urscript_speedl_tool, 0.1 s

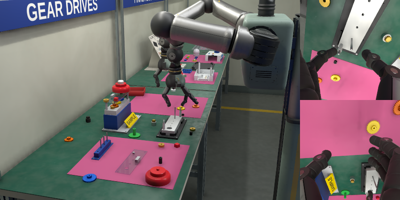R 82 506 1764, 0 100 1, 96 0 -27, 71, tips 0 -46 145, 23 44 147, 0 44 147, -23 44 147. L 116 536 1548, 3 100 0, -100 3 -4, 46, tips 0 32 145, 23 -97 134, 0 -32 147, -23 -97 134. Base. Camera 642, 0 32 95, 100 1 0

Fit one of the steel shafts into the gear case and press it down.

speedl(in_tool([0.000, 0.000, 0.000, 0.00, 0.00, 0.00]), a=5) # right
rq_move(109) # right
set_thumb([0.000, 0.000, 0.000]) # right
set_index([0.000, 0.000, 0.000]) # right
set_middle([0.000, 0.000, 0.000]) # right
set_ring([0.000, 0.000, 0.000]) # right
speedl(in_tool([0.002, -0.036, 0.003, -0.06, -0.09, 0.00]), a=5) # left
rq_move(123) # left
set_thumb([0.000, 0.014, 0.000]) # left
set_index([0.000, 0.000, 0.000]) # left
set_middle([0.000, 0.000, 0.000]) # left
set_ring([0.000, 0.000, 0.000]) # left
set_base([0.000, 0.000, 0.00])
